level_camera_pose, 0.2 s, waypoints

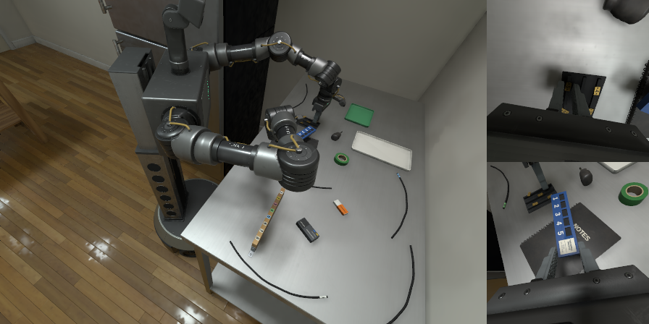R 261 677 723, 53 71 46, 66 0 -75, 39. L 426 716 930, 0 100 0, -62 0 -78, 16. Base. Camera 1639, 5 76 65, 100 -6 0
R565669431553571546566500425039 L607679483500600500438500422016 B500500500

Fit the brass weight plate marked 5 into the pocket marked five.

R565669431553571547566500425029
